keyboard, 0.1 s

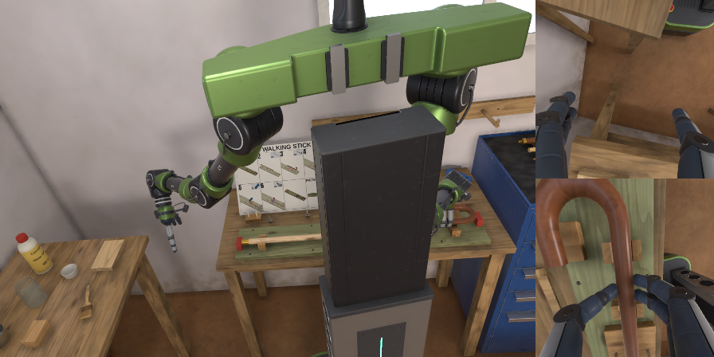R 492 1093 1068, 2 100 -4, -5 -4 -100, 17, tips 0 -16 144, 12 18 146, -12 18 146. L -521 1027 1084, 0 100 0, 13 0 -99, 126, tips 0 75 145, 12 -74 147, -12 -74 147. Base. Camera 1171, -9 60 80, 99 15 0

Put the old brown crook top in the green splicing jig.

R> f1 s1 x15
